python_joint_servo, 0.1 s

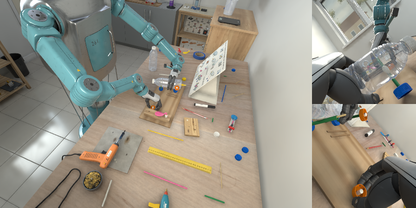R joints 66 25 -102 96 19 -60 83, 469 -51 774, 0 0 -100, 97 24 0, 24, tips 15 28 124, 24 67 125, 6 66 125. L joints 57 25 -78 34 -20 69 68, 517 126 806, -1 -63 -77, -19 76 -62, 28, tips 21 -22 124, 22 -69 125, 4 -62 123. Torso joints 326. Base. Camera 666 -668 1471, -19 67 -72, 94 34 7
right.servo_j([1.154, 0.431, -1.780, 1.681, 0.327, -1.049, 1.453])
right.gripper.move(0.024)
right.move_thumb(0.015, 0.028, 0.124)
right.move_index(0.024, 0.067, 0.125)
right.move_middle(0.006, 0.066, 0.125)
left.servo_j([0.986, 0.439, -1.356, 0.597, -0.354, 1.203, 1.180])
left.gripper.move(0.028)
left.move_thumb(0.021, -0.022, 0.124)
left.move_index(0.022, -0.069, 0.125)
left.move_middle(0.004, -0.062, 0.123)
torso.move(0.326)
base.move(0.000, 0.000, 0.000)

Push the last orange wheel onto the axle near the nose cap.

right.gripper.move(0.009)
right.move_thumb(0.016, 0.038, 0.122)
right.move_index(0.023, 0.061, 0.123)
right.move_middle(0.006, 0.061, 0.123)
left.servo_j([0.986, 0.439, -1.355, 0.596, -0.354, 1.203, 1.177])
left.gripper.move(0.013)
left.move_thumb(0.022, -0.037, 0.122)
left.move_index(0.021, -0.056, 0.122)
left.move_middle(0.004, -0.061, 0.123)
